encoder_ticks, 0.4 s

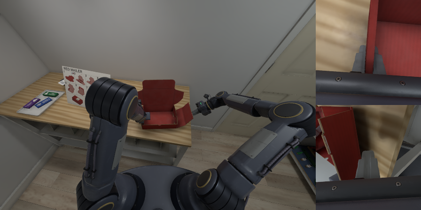R joints 41 43 29 86 5 64 -21, 490 -235 63, -3 71 -70, 3 -70 -71, 0. L joints -50 47 -41 118 -34 1 55, 491 105 27, 50 2 -87, 4 -100 0, 9. Torso joints 457. Base. Head 0 49. Camera 51 -2 668, 66 0 -75, 0 -100 0
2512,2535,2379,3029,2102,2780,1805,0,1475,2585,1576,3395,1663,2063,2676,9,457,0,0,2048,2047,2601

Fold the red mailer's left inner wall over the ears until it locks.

2512,2536,2379,3028,2102,2780,1805,3,1473,2595,1567,3400,1666,2042,2680,8,457,0,0,2048,2046,2601
